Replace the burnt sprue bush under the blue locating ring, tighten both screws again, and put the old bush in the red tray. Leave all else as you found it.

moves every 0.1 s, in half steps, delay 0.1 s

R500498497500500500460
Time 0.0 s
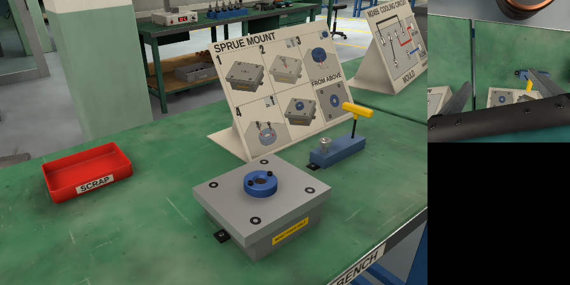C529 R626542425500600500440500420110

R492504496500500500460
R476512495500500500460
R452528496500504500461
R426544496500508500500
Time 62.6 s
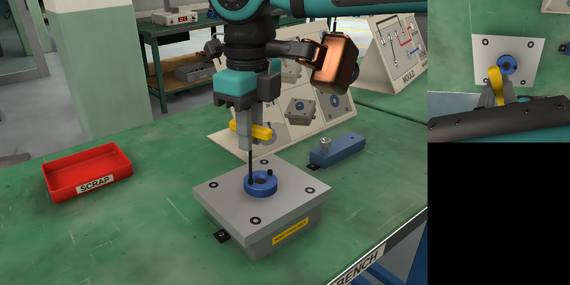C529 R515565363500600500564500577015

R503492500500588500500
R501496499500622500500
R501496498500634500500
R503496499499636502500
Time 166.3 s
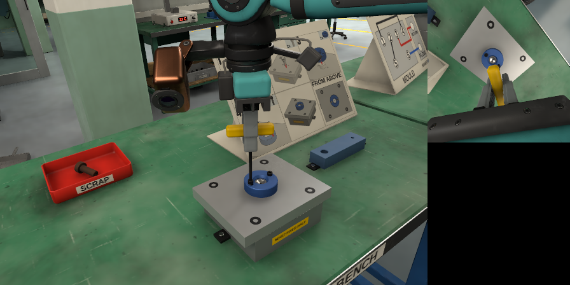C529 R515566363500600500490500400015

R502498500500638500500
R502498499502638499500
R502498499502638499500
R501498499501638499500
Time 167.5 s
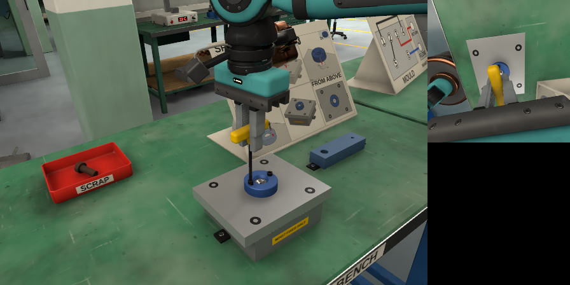C529 R515566363500600501444499583015

R501498498500638500500
R501498498500630500500
R502496500498592500500
R502492500
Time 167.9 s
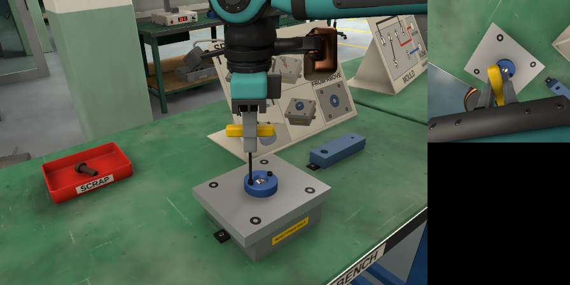C529 R515566363501600501520499598015

R502488500
R502486499501496502500
R502488499501456502500
R502492499500412500500
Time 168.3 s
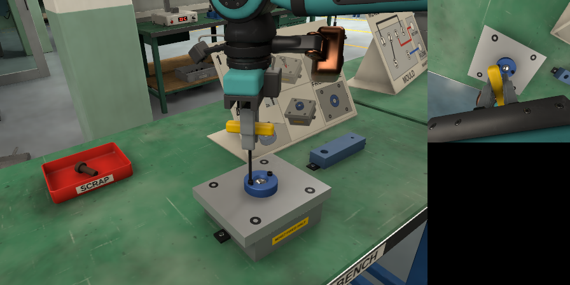C529 R515565363500600500525500597015

R502496499500378500500
R502498500500366500500
R502498500502364500500
R502496499502364501500
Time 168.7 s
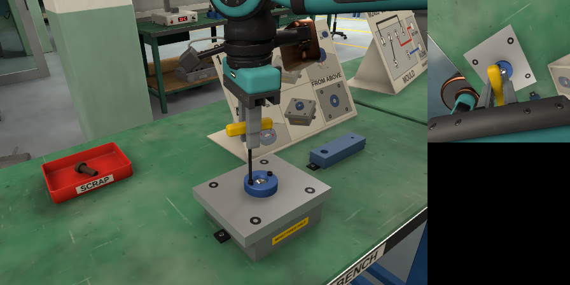C529 R515564363500600500462500593015

R501496498502362501500
R501496498500362500500
R503498500500362500500
R503498501500362500500
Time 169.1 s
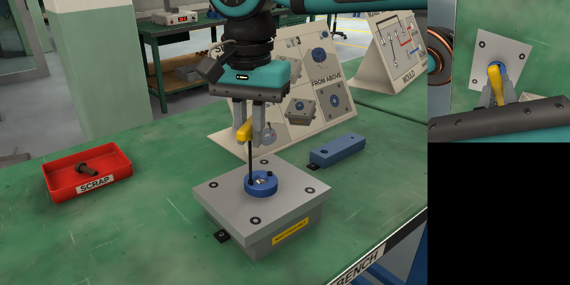C529 R515564363501600500404501526015

R502498499501362502500
R502496498500362502500
R502498498500364500500
R503498499500364500500
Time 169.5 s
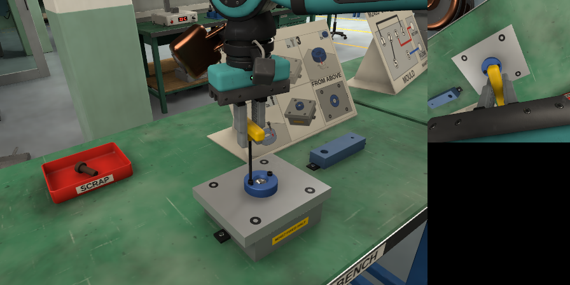C529 R515564363500600501415501448015

R502498501498362499500
R501496499497362500500
R502496499497362500500
R502498499500362500500
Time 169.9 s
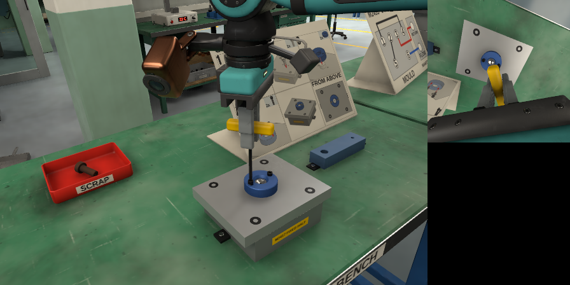C529 R515564363500600500470501405015

R502498500500362500500
R502498500500362500500
R502496498498364500500
R503496499498364499500
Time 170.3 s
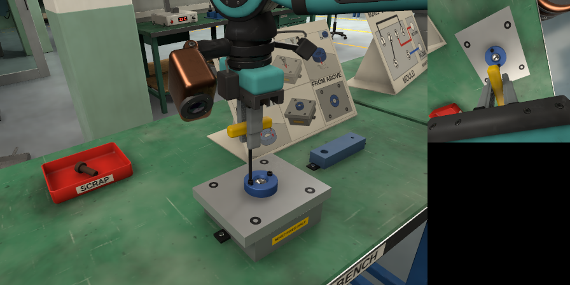C529 R515564363500600501558501418015

R503496500500362497500
R503498500501362499500
R502498499502362499500
R502498499500370500500
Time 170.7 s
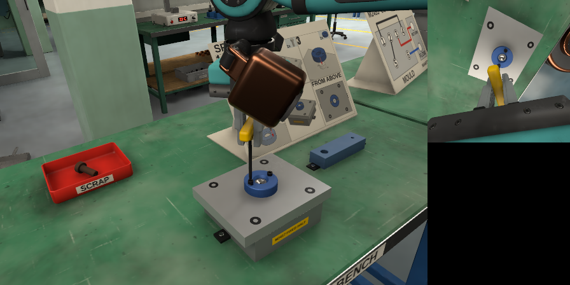C529 R515564363500600500599500486015

R502500500500408498500
R502504500500452498500
R502508498
R502508499
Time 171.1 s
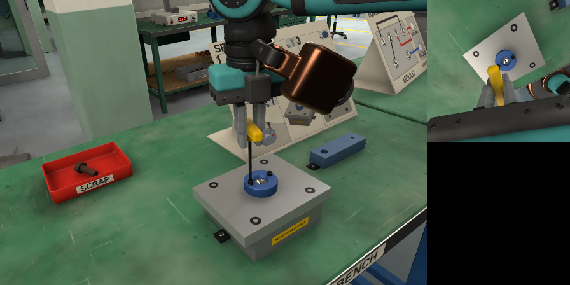C529 R515565363500600500597500526015

hold
hold
hold
R502498499500544500500
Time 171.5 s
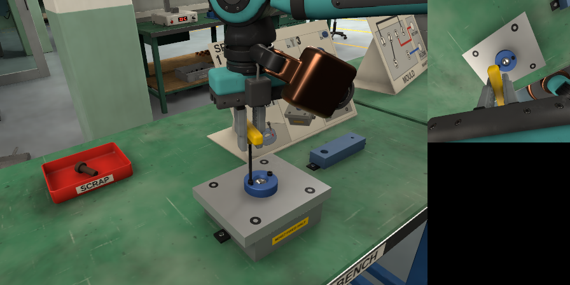C529 R515566363500600500597500526015

R502498499500590500500
R502498500500626502500
R502498500500634502500
R502498500500636502500
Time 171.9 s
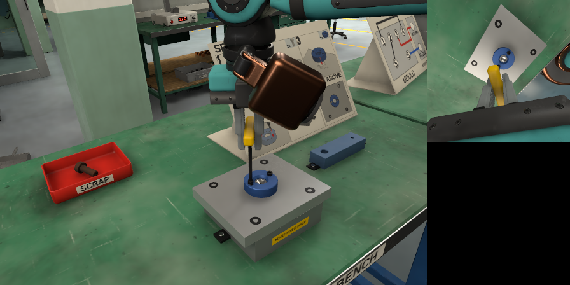C529 R515566363500600500594500466015

R502498499500638500500
R502498499501638502500
R503498500501638501500
R503498499502638501500
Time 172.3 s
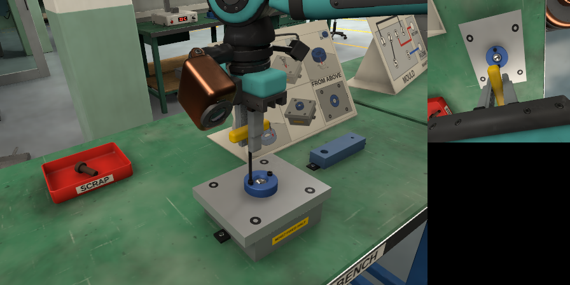C529 R515566363500600500540500408015

R503498499500638500500
R502498500500638500500
R502498500500636502500
R504498499502636502500
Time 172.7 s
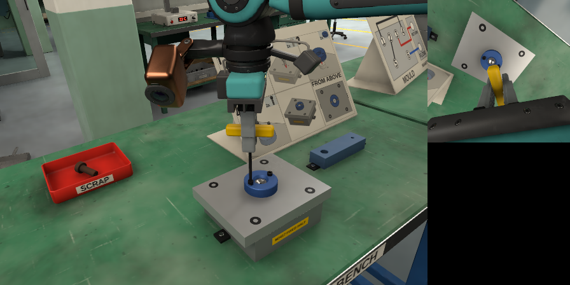C529 R515566363500600500460500408015

R504498498503638501500
R502498499502638499500
R501498499500638500500
R503498499500638500500
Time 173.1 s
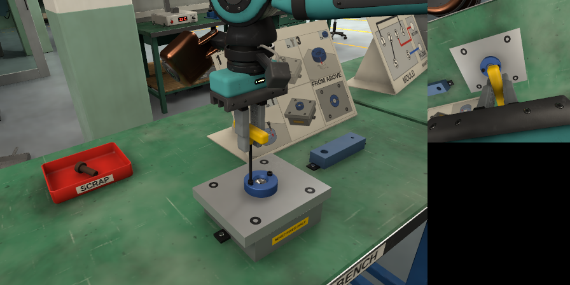C529 R515566363500600500406500466015

R503498499500638500500
R502498498500638500500
R502498498500636500500
R501498498500636500500
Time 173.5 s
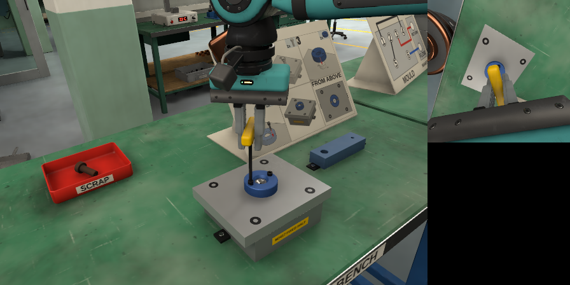C529 R515566363500600500411500545015

R502498499500638500500
R502498499499638498500
R501498498498638499500
R501498498500638500500
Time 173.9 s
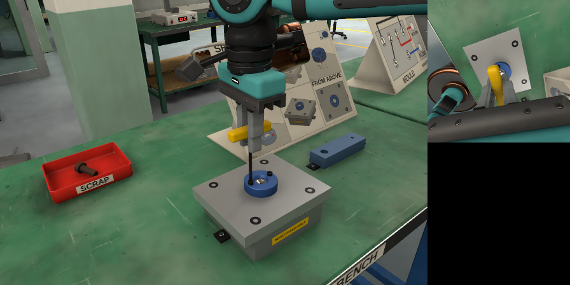C529 R515566363500600501472499596015

R502498499499630502500
R502494498498592502500
R502492500498548500500
R502488499
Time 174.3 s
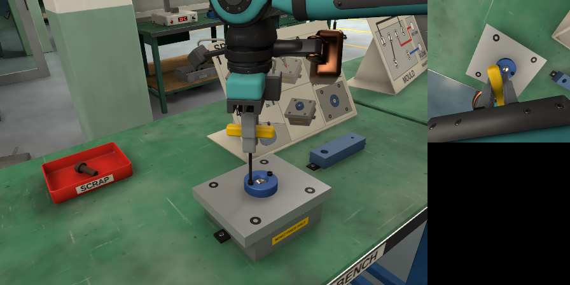C529 R515566363500600500530500595015

R502486499500496500500
R502488499501456502500
R502492499500412500500
R502496499500378500500
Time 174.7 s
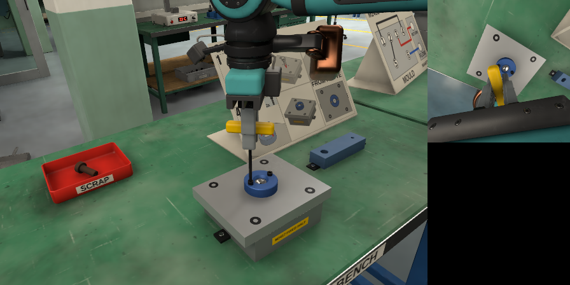C529 R515565363500600500511500599015

R502498500500366500500
R502498500500364500500
R502498501500364500500
R503496499502362501500
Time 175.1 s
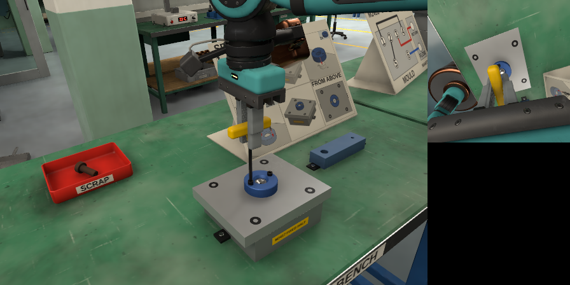C529 R515565363501600500436501577015

R501496498502362501500
R502496499501362502500
R502498499500362500500
R502498499500362500500
